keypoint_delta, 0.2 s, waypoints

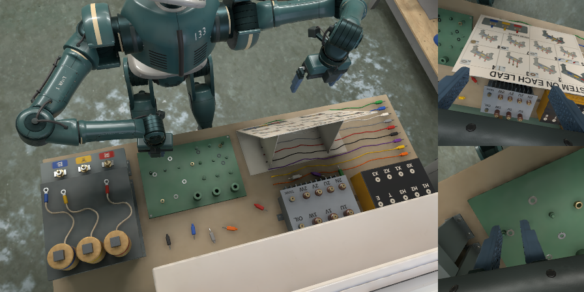R -88 1120 431, 0 100 1, 100 0 8, 26. L 366 804 542, 0 100 0, 97 0 25, 110. Base. Camera 1987, 11 92 38, 99 -11 0

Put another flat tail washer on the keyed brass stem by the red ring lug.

R531534510502500499502500499 L500502500499499501499499501 B500500500
